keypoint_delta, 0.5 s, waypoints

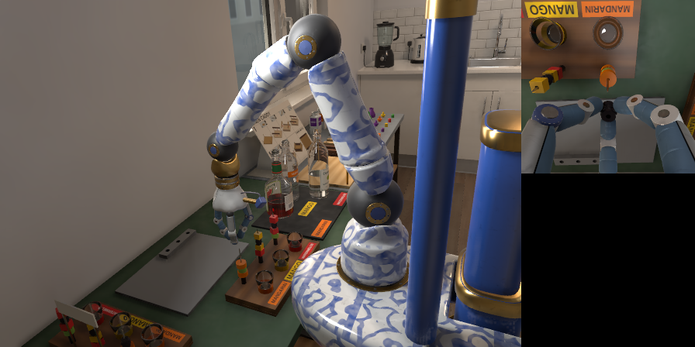R -119 533 850, -1 100 1, -85 0 -52, 15, tips 0 -15 146, 13 8 146, -13 8 146. Base. Camera 707, -4 39 92, 100 9 0

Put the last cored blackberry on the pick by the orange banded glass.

R508511497489501492514501507t500502499i496498498m504498498 B500500500
